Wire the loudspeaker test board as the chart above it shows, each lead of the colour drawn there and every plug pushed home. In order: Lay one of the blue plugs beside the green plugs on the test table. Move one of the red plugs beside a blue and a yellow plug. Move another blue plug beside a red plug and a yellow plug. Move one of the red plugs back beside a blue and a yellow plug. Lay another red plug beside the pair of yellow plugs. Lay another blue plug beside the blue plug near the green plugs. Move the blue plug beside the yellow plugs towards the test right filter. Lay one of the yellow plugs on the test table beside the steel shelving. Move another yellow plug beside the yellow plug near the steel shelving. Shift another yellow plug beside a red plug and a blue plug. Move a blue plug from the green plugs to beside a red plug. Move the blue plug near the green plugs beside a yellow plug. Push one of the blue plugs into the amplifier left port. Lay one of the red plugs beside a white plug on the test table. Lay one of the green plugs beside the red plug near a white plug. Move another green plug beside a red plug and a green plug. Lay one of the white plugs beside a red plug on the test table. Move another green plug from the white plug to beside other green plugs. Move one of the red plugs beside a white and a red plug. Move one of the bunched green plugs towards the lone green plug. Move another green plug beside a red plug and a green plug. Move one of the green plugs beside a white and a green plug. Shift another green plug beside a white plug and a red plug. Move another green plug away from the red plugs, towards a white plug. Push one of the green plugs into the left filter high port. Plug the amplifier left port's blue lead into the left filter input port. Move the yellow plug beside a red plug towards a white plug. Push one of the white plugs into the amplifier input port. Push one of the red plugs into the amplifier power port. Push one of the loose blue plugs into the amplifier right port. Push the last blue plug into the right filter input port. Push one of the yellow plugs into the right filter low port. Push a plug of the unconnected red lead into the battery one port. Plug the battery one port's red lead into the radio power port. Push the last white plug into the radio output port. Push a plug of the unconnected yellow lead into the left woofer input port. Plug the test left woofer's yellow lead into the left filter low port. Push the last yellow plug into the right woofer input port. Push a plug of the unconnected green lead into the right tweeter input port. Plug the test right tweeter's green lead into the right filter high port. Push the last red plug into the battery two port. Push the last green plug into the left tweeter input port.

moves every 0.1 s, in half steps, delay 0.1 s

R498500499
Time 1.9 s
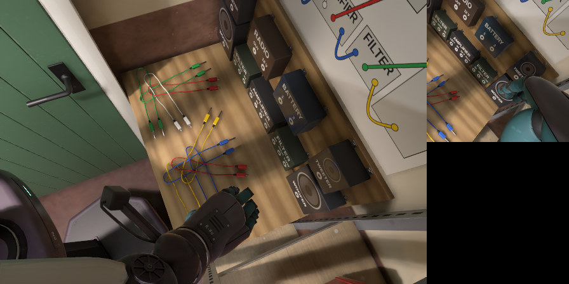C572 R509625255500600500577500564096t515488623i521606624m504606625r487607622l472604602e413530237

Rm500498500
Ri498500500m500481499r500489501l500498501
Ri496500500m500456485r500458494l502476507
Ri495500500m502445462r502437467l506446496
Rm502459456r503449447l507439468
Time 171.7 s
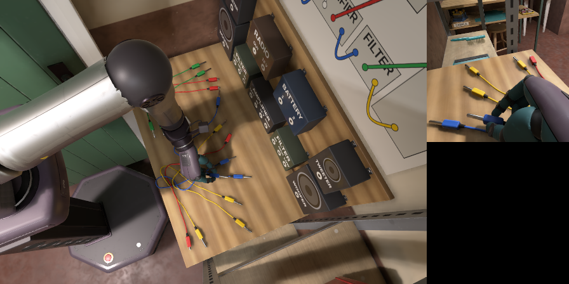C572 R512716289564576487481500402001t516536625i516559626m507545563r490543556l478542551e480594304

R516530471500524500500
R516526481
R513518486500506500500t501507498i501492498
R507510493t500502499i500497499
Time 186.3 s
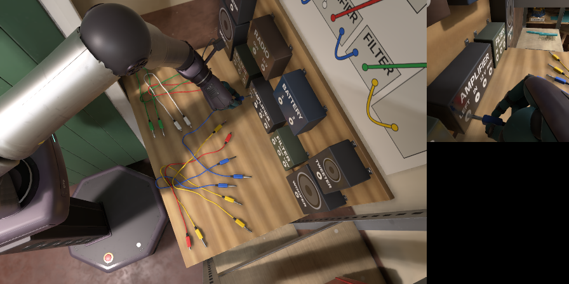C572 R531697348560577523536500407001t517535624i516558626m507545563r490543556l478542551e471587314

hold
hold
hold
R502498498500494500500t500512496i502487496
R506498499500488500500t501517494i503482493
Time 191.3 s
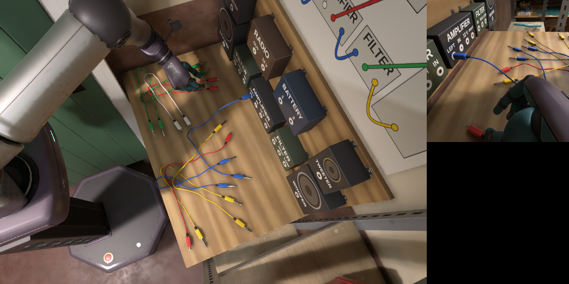C572 R500706369562576519530500405011t515528624i515566626m506543574r490540566l478539560e460598333

hold
hold
R504506499
R512514500t500499500
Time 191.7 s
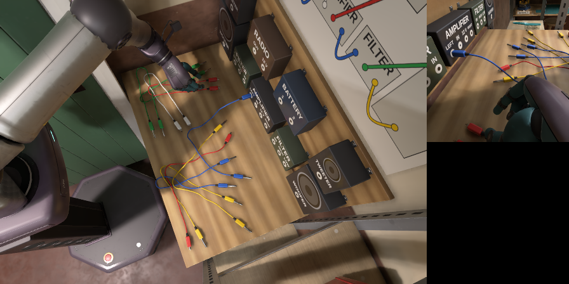C572 R500707369561576519530500404011t515528624i515566626m506543574r490540566l478539560e460598333

R526528503
R537538508
R545548509
R545550509
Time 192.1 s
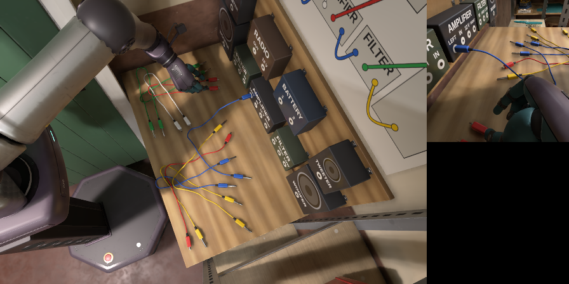C572 R504711370562576519530500404012t515527624i515566626m506543574r490540566l478539560e460602334

R537548508
R527544506
R516536503
R508530500
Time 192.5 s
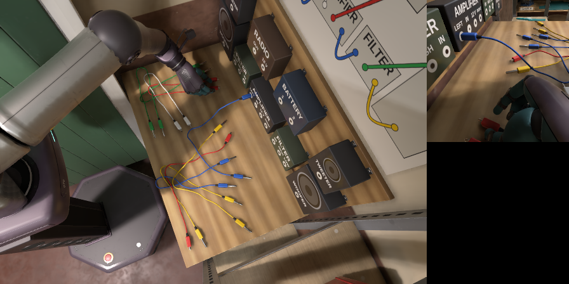C572 R510719372561577519529500404012t515527624i515566626m506543574r490540566l478539560e461611335

R502522498
R500514498
R498508498
hold
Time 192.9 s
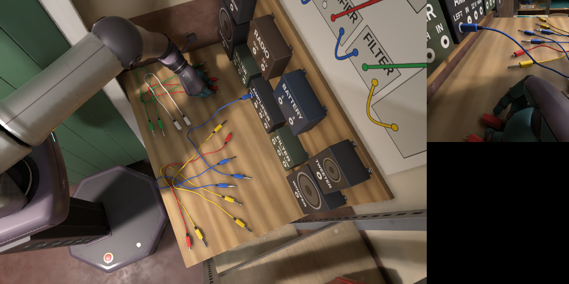C572 R511722372562576519530500404012t515527624i515566626m506543574r490540566l478539560e461615335

hold
Rt499505500i500495500
hold
Ri500494500
Rt499505500i500493500
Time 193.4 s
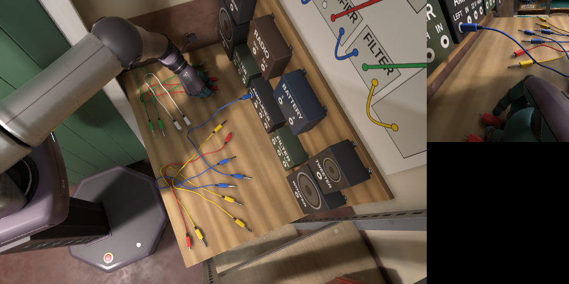C572 R511723372562576520530500405007t516531625i516563626m506543574r490540566l478539560e461616335

Rt499505500i500493500
R498502498t500505500i501492500
Rt500502499i501495498
Rt500510497i502488496m500500499r500500499l500500499
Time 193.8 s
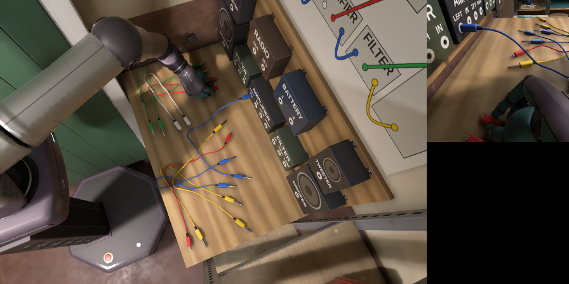C572 R511722372562576519530500404002t516533625i516559627m506543574r490540566l478539560e461616335

Rt501518494i503481492m501500497r500500497l501500497
Rt501523491i504477490
Rm500500497r500500497l501501497
R498498498i504477490m500500497r500500497l501501497
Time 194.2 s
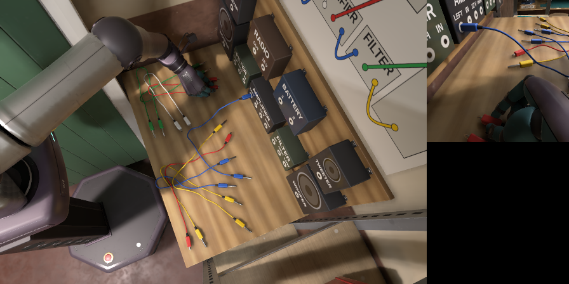C572 R511723372562576519530500405000t516535624i516557626m507543572r490540563l479539557e461616335

R498492498m500500497
R496480497m500500497r500500497l500500498
R497470495t501515495i501482493m500500497l500500498
R495464495t503509498i500488496m500500497r500501497l500500498
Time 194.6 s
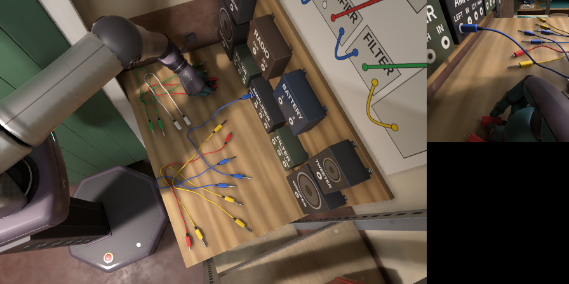C572 R511721372561576519530500405000t513536624i518557626m506543568r490540560l479540554e461615335

R495468495m500500497r500501497l500501498
R495478497t504511497m500500497
Rm500501498r500501498l500501499
hold
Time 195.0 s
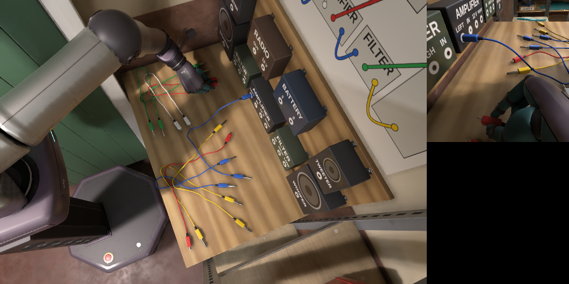C572 R510717372562576519530500405001t515534625i517557626m506544564r490541557l479541552e462610334

hold
R496496491500504500500m500501499r499501499l500501499
R491496482500512500500
R485496466500522500500
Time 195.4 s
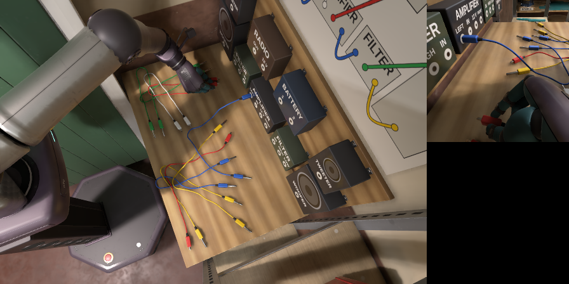C572 R510717372562576519529500404002t515534625i517557626m506545563r490542556l478542551e462610334

R479496455500534500500
R472498447500542500500
R471498443500546500500
R471500443500548500500
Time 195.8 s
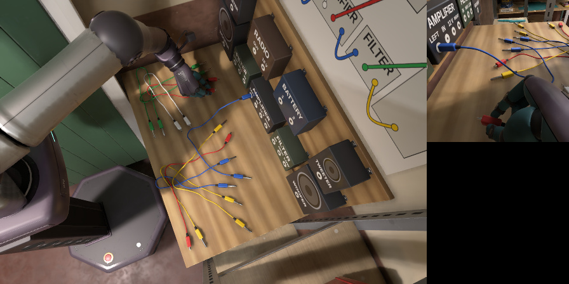C572 R507716365564576508512500401002t515534625i517557626m506545563r490543556l478542550e462610333

R473500445500550500500
R474502448500550500500t504512496
R474504450500550500500
R476506450500550500500
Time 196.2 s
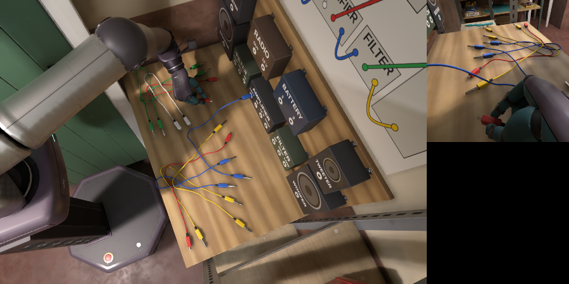C572 R503717356564576491486500401002t516534625i517557626m506545563r490543556l478542550e464612332

R478508448500550500500
R480510451500546500500
R485514454500542500500t500511497i501488496
R492520460500530500500
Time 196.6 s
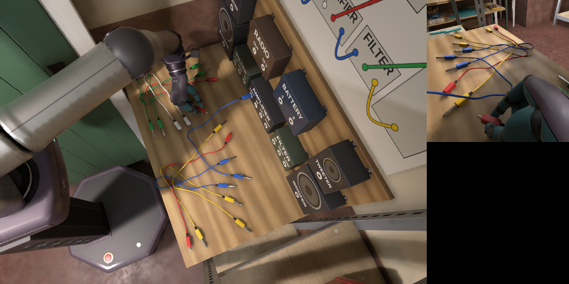C572 R499718348560576475461501408002t518534624i516557626m506545563r490543556l478542550e467616329

R501522467500520500500
R505520475
R508516483500506500500t501509497i502491497
R504510491t500503499i500497499
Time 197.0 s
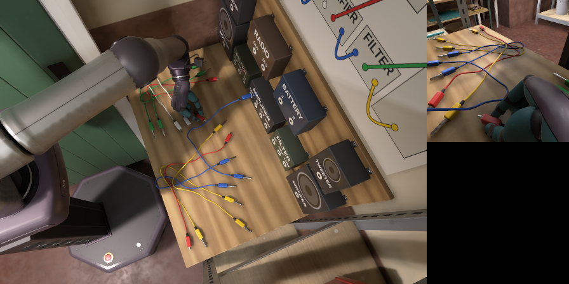C572 R499722343556576468450500413002t517534625i516557626m506545563r490543556l478542550e469619327

Rt500499500i500501500
Rt500497500i499503500
Rt500495500i499505500
Rt499491500i499511499m500498503r500500503l500498504
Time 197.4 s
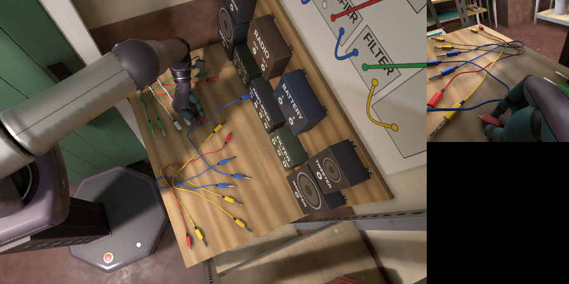C572 R500722342556576468450500414005t517531625i516559626m506545563r490543556l478542550e469621327

Rt499493500i499512499m500499503r500499503l501497504
Rt499499500i499510499m500499507r500498507l500499504
Rm500500504l501500502
R498492498t499504500i500502500m500500508r500499508l501499505
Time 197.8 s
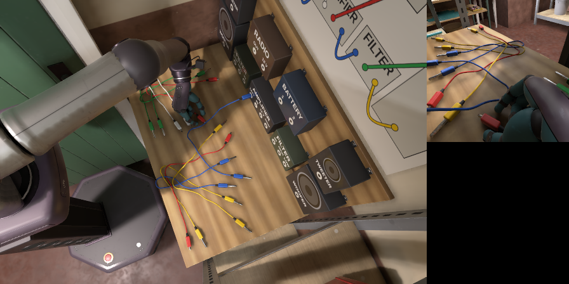C572 R500722342556576468450500414017t516525625i515571625m507544568r490541560l478540555e469621327

R498480498t500508498i501493499m500500504r500500504l501499504
R496458499t501515496i502485497m500500501r500501499l501500500
R491438502t502520493i503479494m500500497r500500497
R487434503t501514495i502486496m500500497r500500497
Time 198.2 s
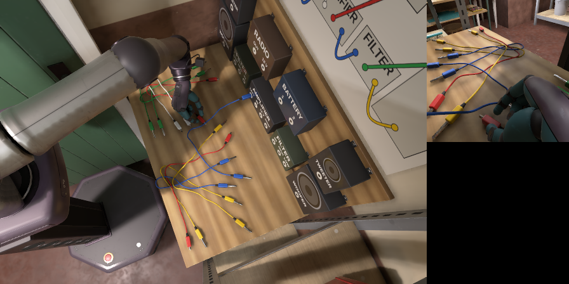C572 R499719342556576468450500414000t516537622i516561623m507544572r490541564l479539557e469619326

R487440503t499487503i499509503m500500502r500500502l500500502
R489460502m500499503r500500502l500500502
Rr500500502
Rm499500502r500500502l500500502
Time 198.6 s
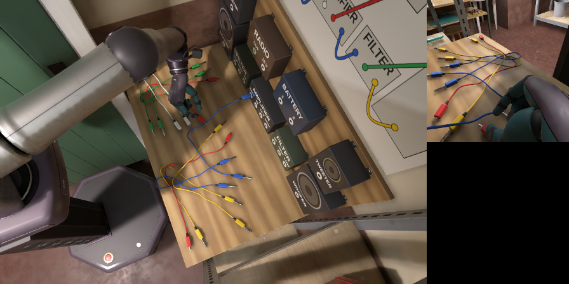C572 R498711343556576468450500414008t515531624i516565625m507543573r490540565l479539558e470611325

hold
Rr500500501
hold
R500496498
R500486498i499500500
R498470498
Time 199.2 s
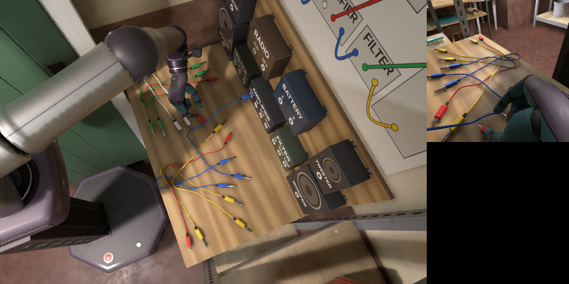C572 R498710343556576468450500414012t515527624i516566625m506543574r490540566l478539560e470610325

R498442498
R499416496i500501500
R502396490500496500500t500504499i501496499m500500499r500500499l501500499
R508390481500490500500t500499500i500501500m500501500l501500500
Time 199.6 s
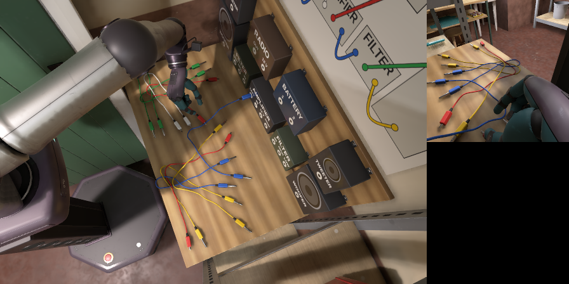C572 R498701343556576468450500414012t515527624i515567625m506543574r490540566l478539560e470605324

R518404463500482500500t500504499i500496499l500500499
R527426448500472500500t501509498i501492498m500500497r500500497l500500497
R532456445500462500500t501515496i502486496
R532476454500454500500m500500497r500500497
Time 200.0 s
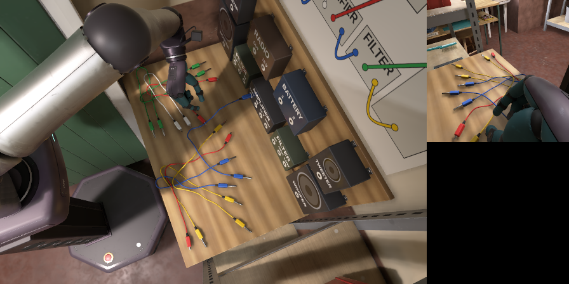C572 R501687339559576474459501409003t516534623i516560623m506544572r490540564l478539558e471590317

R526490485498450500500t499491503i498508503m500500502r500500502l500500502
R515496517498448500500t499487504r500500502l501499502
R504502552500448500500i498510503r500500502l500500502
R493506574500448500500m500500502r500500502l500500501
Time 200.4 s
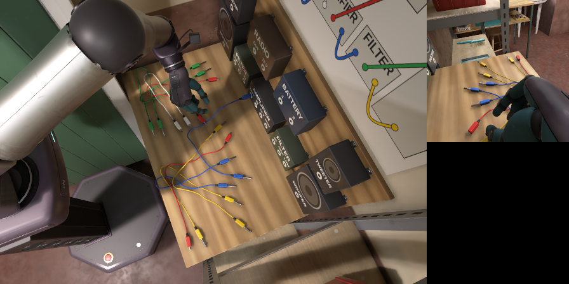C572 R505685337564576490484500401008t515530624i515564625m506543573r490540565l479539558e470582313

R486514585500448500500r500500501l500500501
R481524590500446500500
R478536587500446500500
R474544585500446500500
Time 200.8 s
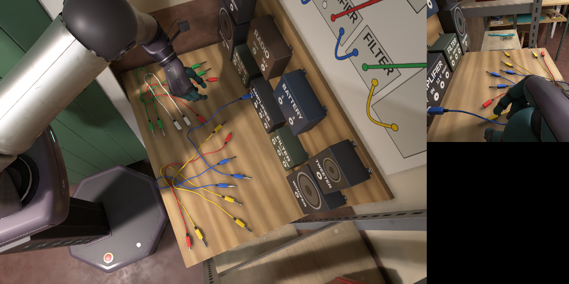C572 R503688351564577508513500401011t515528625i515565625m506543574r490540566l478539559e467583318

R473552582502446500500
R473554580502446500500
R473554580502446500500
R474554578500448500500
